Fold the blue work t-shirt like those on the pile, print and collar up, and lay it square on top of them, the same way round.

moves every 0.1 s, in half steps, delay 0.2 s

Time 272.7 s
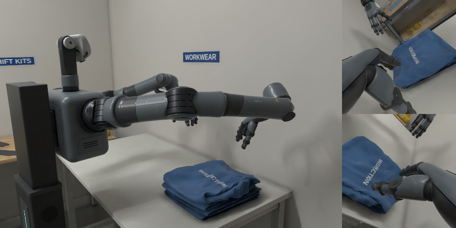C512 R574583514508599506451499587086t546511625i530611621m506617623r481618617e506535460 L511580595501600498436502577096t517513622i529398625m506393625r482393621e413557636

Rt489490497
hold
hold
R495488495 L490490503500498500500
R492474489 L479480509
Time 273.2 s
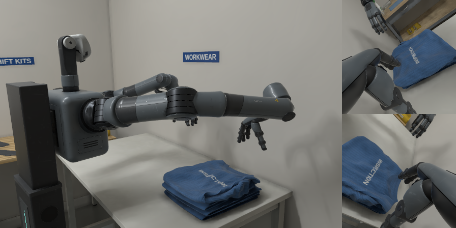C512 R574583515508599506451499587096t518487622i529606623m506607624r482607621e506535460 L511580595501600498436502577096t517513622i529398625m506393625r482393621e413557636

R488462486498500502500 L469474512502498500500
R485458482 L464470515
R485456482 L462466515500498500500
R485454480498500502500 L462466515500496502500
R485454480 L462468515
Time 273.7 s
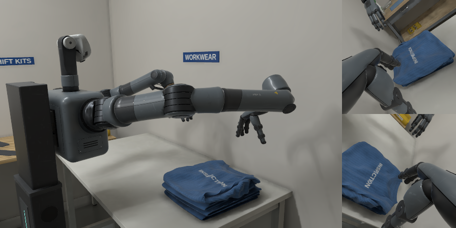C512 R571574510508600505451499587096t517487622i529606623m506607624r482607621e503532457 L503574598501600499435502576096t517513622i529398625m506393625r482393621e406556640

R487456482 L464468515502498502500
R490464483498500502500 L469472512
R490472487 L477478509500498500500
R495484495 L487488508
R498494498 L496496503
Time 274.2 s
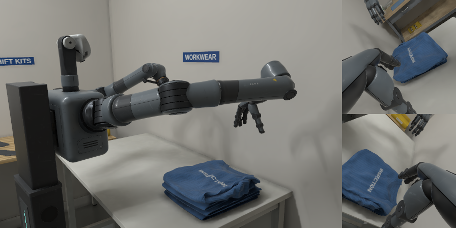C512 R567564506506600504451499587096t517487622i529606623m506607624r482607621e501530455 L494566602501600500433501574096t517513622i529398625m506393625r482393621e400553643

L500500500500500502500
hold
hold
R500500500
hold
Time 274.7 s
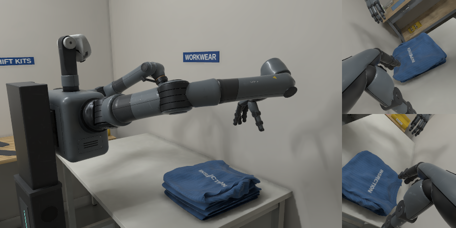C512 R567563505506600504451499587096t517487622i529606623m506607624r482607621e501530455 L494565602500600500433500574096t517513622i529398625m506393625r482393621e400553644

hold
hold
hold
hold
hold
